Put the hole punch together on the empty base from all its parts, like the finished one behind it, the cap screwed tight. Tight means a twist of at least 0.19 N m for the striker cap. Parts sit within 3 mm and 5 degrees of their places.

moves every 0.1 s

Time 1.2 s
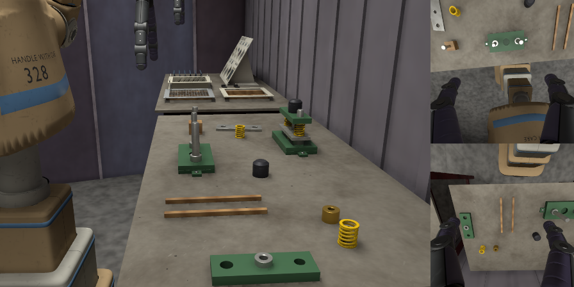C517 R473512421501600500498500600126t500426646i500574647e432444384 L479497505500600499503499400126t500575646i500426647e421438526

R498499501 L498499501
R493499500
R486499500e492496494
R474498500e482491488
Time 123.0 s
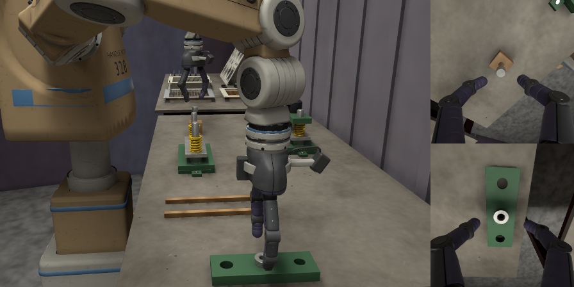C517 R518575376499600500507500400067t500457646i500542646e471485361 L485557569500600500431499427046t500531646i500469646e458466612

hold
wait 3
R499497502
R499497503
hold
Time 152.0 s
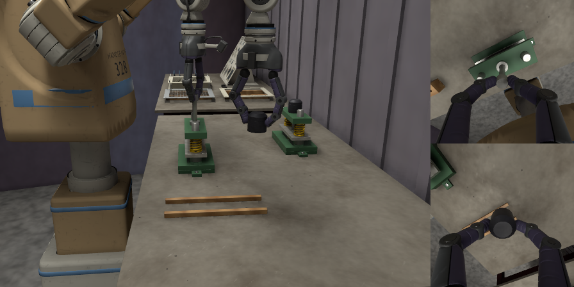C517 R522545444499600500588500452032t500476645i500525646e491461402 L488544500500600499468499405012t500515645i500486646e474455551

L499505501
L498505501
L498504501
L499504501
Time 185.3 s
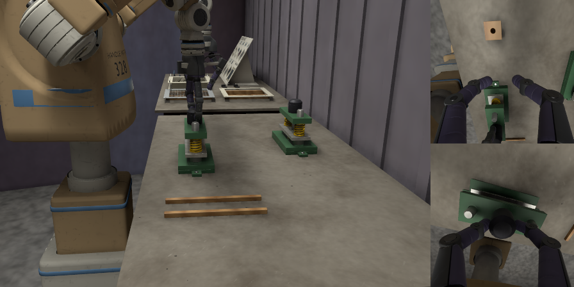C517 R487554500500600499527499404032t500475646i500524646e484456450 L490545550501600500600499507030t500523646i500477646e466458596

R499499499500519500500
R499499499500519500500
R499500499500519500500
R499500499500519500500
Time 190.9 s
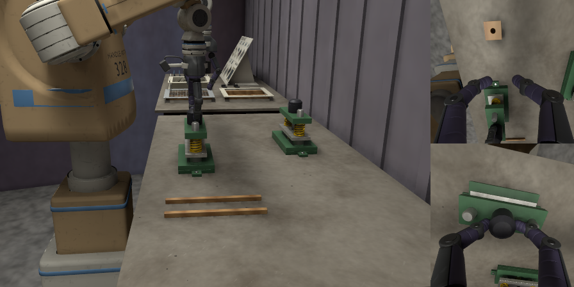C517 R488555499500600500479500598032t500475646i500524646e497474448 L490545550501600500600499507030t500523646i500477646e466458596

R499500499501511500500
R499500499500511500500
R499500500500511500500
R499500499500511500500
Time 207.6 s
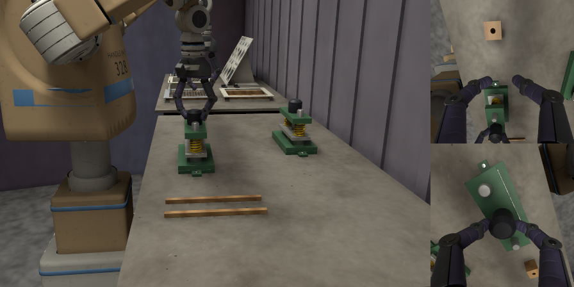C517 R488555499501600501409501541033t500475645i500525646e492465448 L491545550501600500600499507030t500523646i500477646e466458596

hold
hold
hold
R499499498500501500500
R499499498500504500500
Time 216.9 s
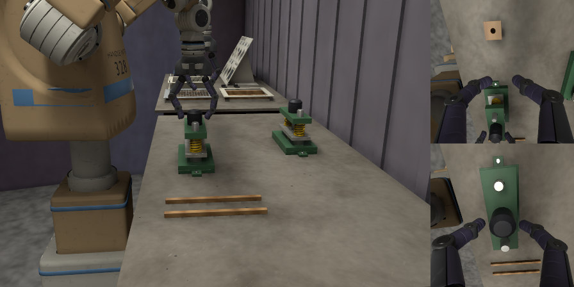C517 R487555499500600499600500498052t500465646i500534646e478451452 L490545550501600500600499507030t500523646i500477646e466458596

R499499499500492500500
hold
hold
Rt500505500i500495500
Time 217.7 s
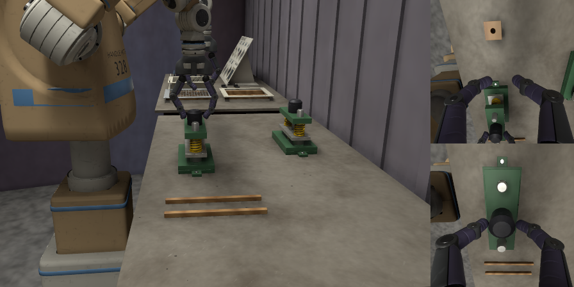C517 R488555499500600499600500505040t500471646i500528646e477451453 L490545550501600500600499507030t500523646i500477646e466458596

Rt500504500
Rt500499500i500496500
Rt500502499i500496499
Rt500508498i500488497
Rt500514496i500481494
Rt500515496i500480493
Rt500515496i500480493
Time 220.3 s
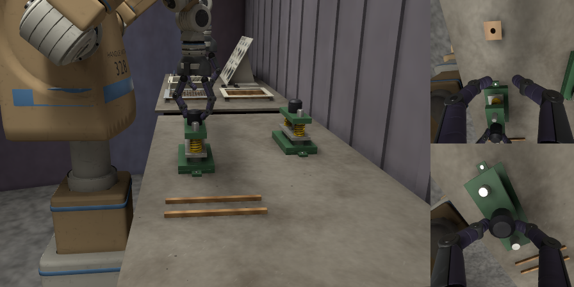C517 R487555499500600499589500455033t500474646i500524646e481453451 L490545550501600500600499507030t500523646i500477646e466458596

R499499499501512500500
R499499499501512500500
R499499499500513500500
R499499499500513500500
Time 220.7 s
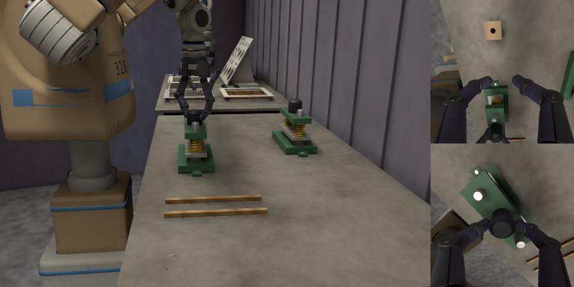C517 R487555499499600499580500440033t500474646i500524646e482454451 L490545550501600500600499507030t500523646i500477646e466458596

R499500499500512500500
R499500499500512500500
R499500499500512500500
R499499499500513499500
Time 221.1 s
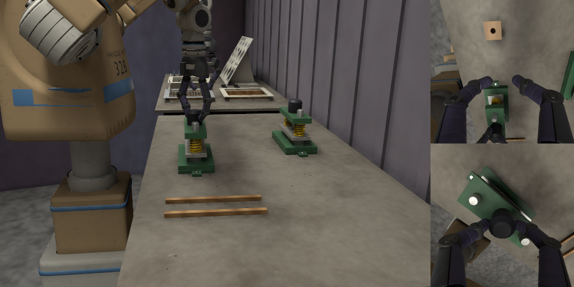C517 R487555499499600500568500427033t500475646i500525646e483455450 L490545550501600500600499507030t500523646i500477646e466458596

R499499499500513499500
R499500499500513500500
R499499499500512500500
R499499499500512500500
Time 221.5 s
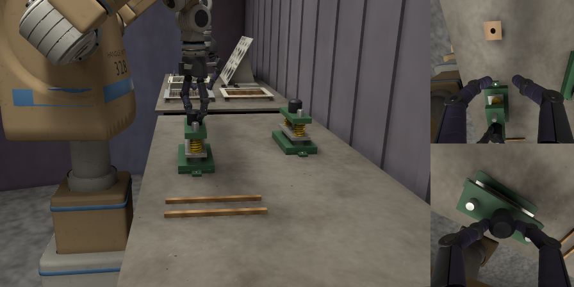C517 R487555499499600499554500416033t500475646i500524646e484455450 L490545550501600500600499507030t500523646i500477646e466458596

R499499499500512500500
R499499499500513500500
R499500499500513500500
R499500499500512500500
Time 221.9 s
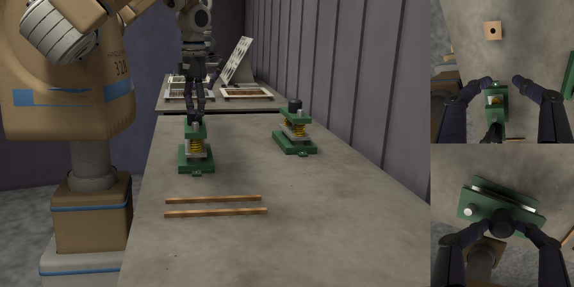C517 R487555499499600499538500407033t500475646i500524646e485456450 L490545550501600500600499507030t500523646i500477646e466458596

R499499499500512500500
R499499499500513500500
R499499499500513500500
R499500499501512500500
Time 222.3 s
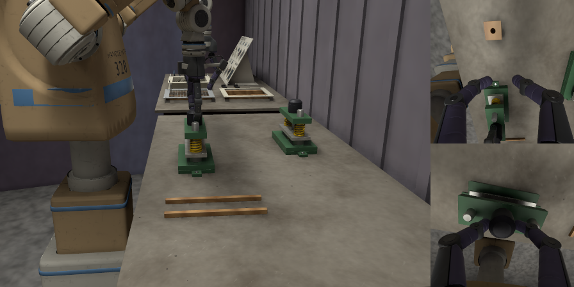C517 R487555499499600499521500402033t500475646i500524646e486457450 L491545550501600500600499507030t500523646i500477646e466458596

R499499499501512500500
R499499499500513500500
R499500499500513500500
R499499499500512500500
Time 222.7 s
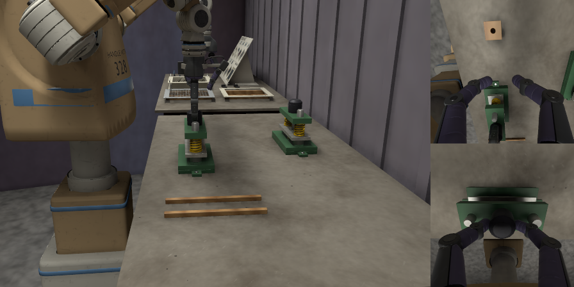C517 R487555500499600500503500400033t500475646i500525646e487458449 L490545550501600500600499507030t500523646i500477646e466458596

R499499499500512500500
R499500499500513500500
R499500499500513500500
R499499499500513500500
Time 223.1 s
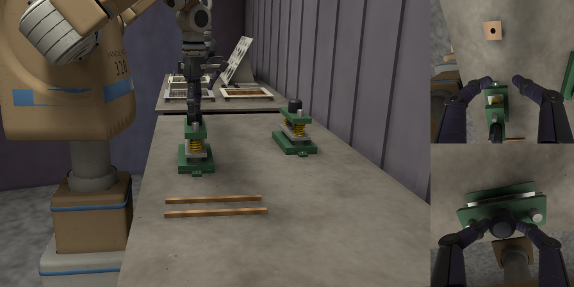C517 R487555500499600500485500401033t500475646i500525646e488459449 L490545550501600500600499507030t500523646i500477646e466458596

R499499499500512500500
R499499499500512499500
R499500499500512499500
R499500499500513500500
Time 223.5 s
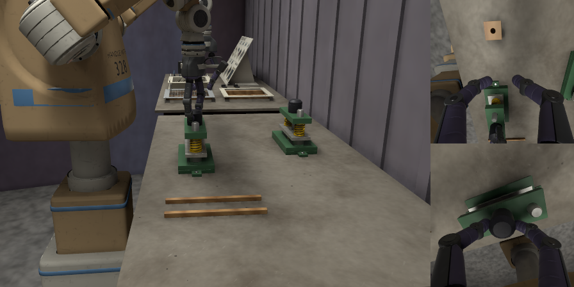C517 R488555500499600500468500405033t500475646i500525646e488460449 L490545550501600500600499507030t500523646i500477646e466458596

R499499499500513500500
R499499499500513500500
R499499499500512500500
R499500499500512500500
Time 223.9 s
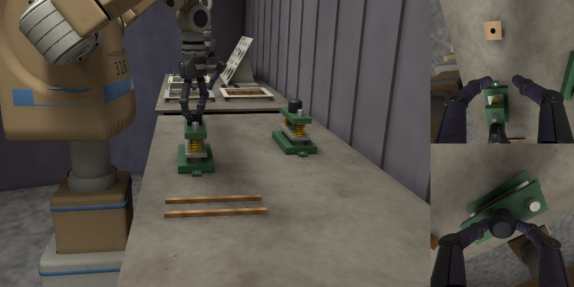C517 R488555500499600500451500413033t500475646i500525646e489461449 L490545550501600500600499507030t500523646i500477646e466458596

R499499499500513500500
R499499499500511500500
R499499499501508500500
R499499499500499500500
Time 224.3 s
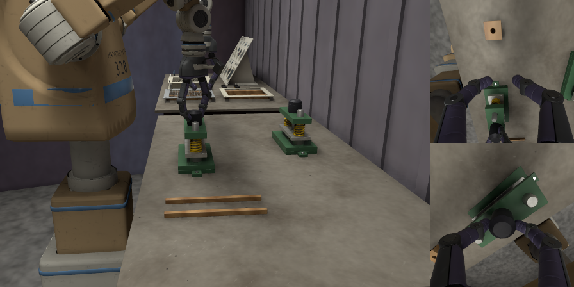C517 R488555500499600501439500421033t500475646i500524646e490462448 L491545550501600500600499507030t500523646i500477646e466458596

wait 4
Rt500516495i500475491
Rt500522492i500467486
Rt500523491i500466485
Rt500523491
Rt500523491i500465485
R499498498500501500500
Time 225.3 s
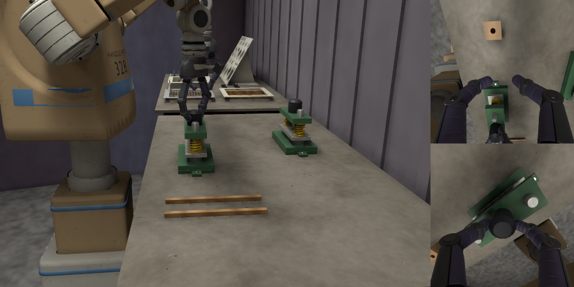C517 R488555500499600500441500419032t500476645i500524646e490462449 L490545550501600500600499507030t500523646i500477646e466458596

R499498499500502500500
R499499499500502500500
R499499499500502500500
R499499499500502500500
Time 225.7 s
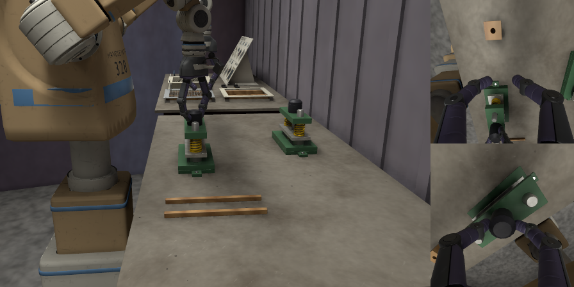C517 R488555500499600500439499421032t500476645i500524646e490462449 L490545550501600500600499507030t500523646i500477646e466458596

R499499499500502500500
R499499499500502500500
R499498499501502499500
hold
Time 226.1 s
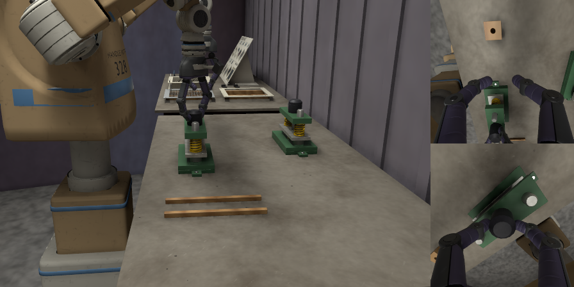C517 R488555500499600501437500422032t500475646i500524646e490462449 L491545550501600500600499507030t500523646i500477646e466458596

R499499499500502500500
hold
hold
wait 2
R499499499500502500500
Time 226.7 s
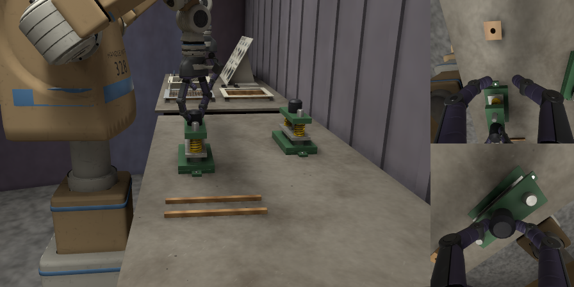C517 R488555500499600500436500423032t500476645i500524646e490462449 L490545550501600500600499507030t500523646i500477646e466458596

hold
hold
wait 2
R499499499501502500500
R499499499501503500500
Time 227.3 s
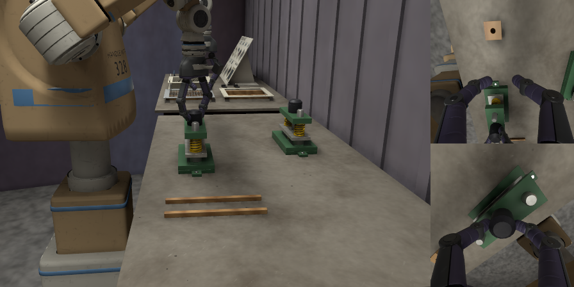C517 R488555500499600500435500424032t500476645i500524646e490462449 L490545550501600500600499507030t500523646i500477646e466458596

R499499499500503500500
R499499499500503500500
hold
R499498499500503500500
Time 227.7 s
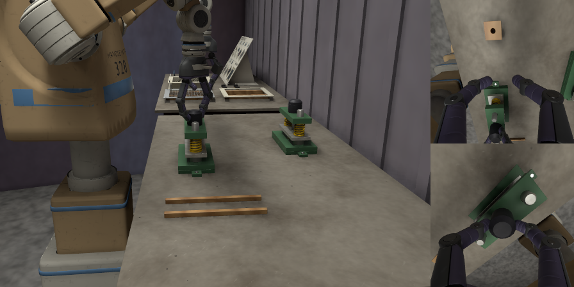C517 R488555500499600500433500426032t500476645i500524646e490463448 L490545550501600500600499507030t500523646i500477646e466458596

hold
R499499499500503499500
R499499499500503499500
R499498499500503500500
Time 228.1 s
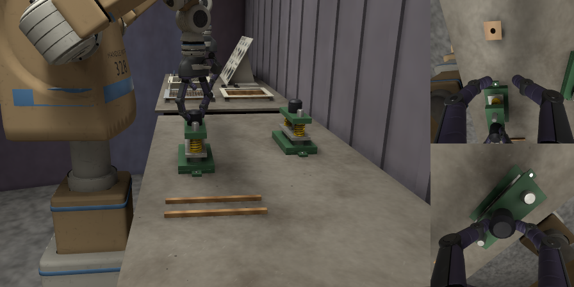C517 R488555500500600500431500428032t500476645i500524646e490463449 L490545550501600500600499507030t500523646i500477646e466458596

hold
R499499498501503500500
hold
R499498499500503500500
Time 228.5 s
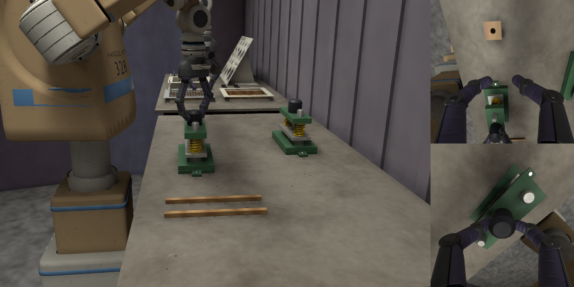C517 R488555500499600501429500430032t500475646i500524646e491463448 L491545550501600500600499507030t500523646i500477646e466458596

R499499499500503500500
R499499499500503500500
R499498499500503500500
R499498499500503500500
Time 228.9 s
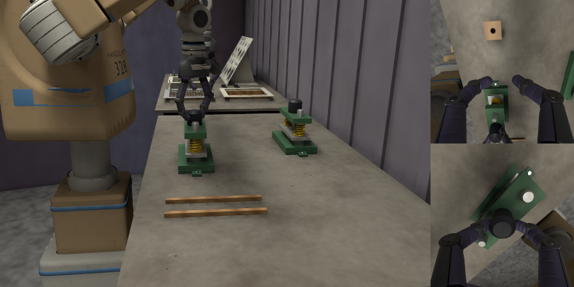C517 R488555500499600500427499432031t500475646i500524646e491463448 L490545550501600500600499507030t500523646i500477646e466458596

R499499499500500500500
hold
hold
hold
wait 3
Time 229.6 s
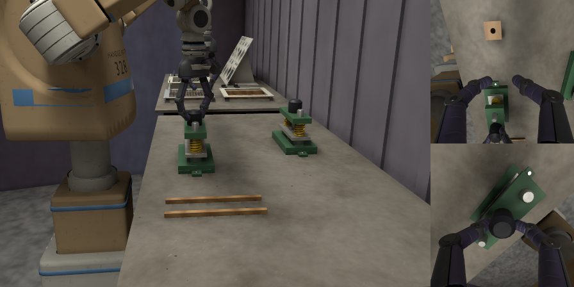C517 R488555500499600500427499431032t500475645i500524646e491463449 L490545550501600500600499507030t500523646i500477646e466458596

R499499499500502500500
hold
hold
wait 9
Rt500513496i500480493 Lt500511500i500489500
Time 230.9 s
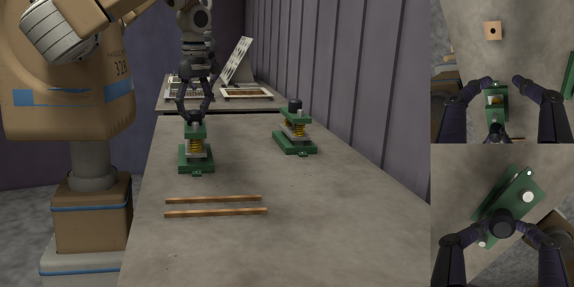C517 R488555500499600500427499432031t500476645i500524646e491463449 L490545550501600500600499507030t500523646i500477646e466458596

Rt500501500i500498500 Lt500523500i500477500
Rt500498500i500502500 Lt500533500i500467500
Rt500496500i500503500 Lt500537499i500463500
Rt500491500i500509500 Lt500529500i500469500
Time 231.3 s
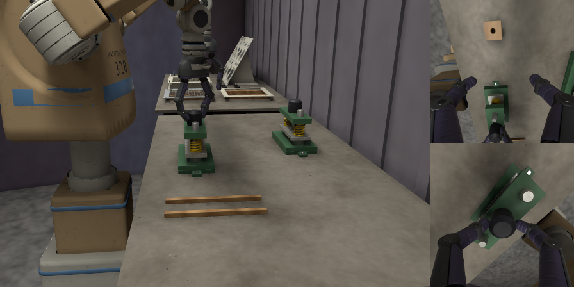C517 R488555500499600500426499432037t500473646i500527647e491463449 L490545550501600500600499507095t500557647i500445648e466458596

Rt500478500i500523500 Lt500517499i500481499
Rt500470500i500531500 Li500492499
Rt500465500i500536500
Rt500476500i500529499
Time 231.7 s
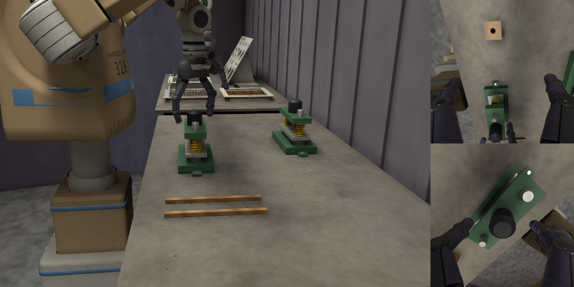C517 R488555500499600500426499433099t500441647i500557648e491463449 L490545550501600500600499507126t500574646i500427647e466458596

Rt500487500i500517499
Rt500493499
hold
Rt500498500
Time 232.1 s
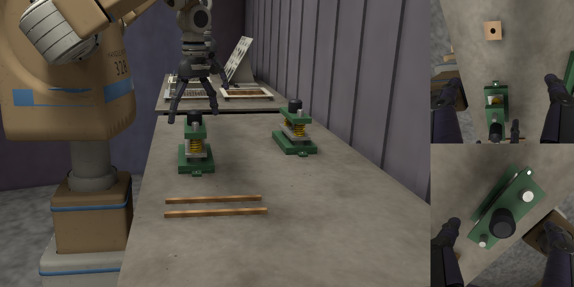C517 R488555500499600500426499433126t500426646i500574647e491463449 L490545550501600500600499507126t500574646i500426647e466458596

hold
hold
hold
R499497499
R499493499
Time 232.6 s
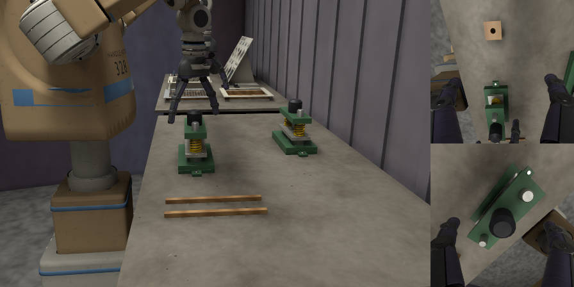C517 R488555500499600500426499433126t500425646i500574647e491463449 L491545550501600500600499507126t500574646i500426647e466458596

R499487499
R498480498
R499473496
R502470493
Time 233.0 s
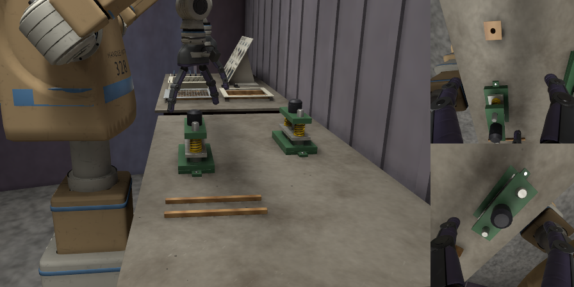C517 R488546499499600500426499432126t500425646i500574647e489459446 L490545550501600500600499507126t500574646i500426647e466458596

R506472487500499500500
R510480480500497500500
R514486475500496500500
R515488472500496500500
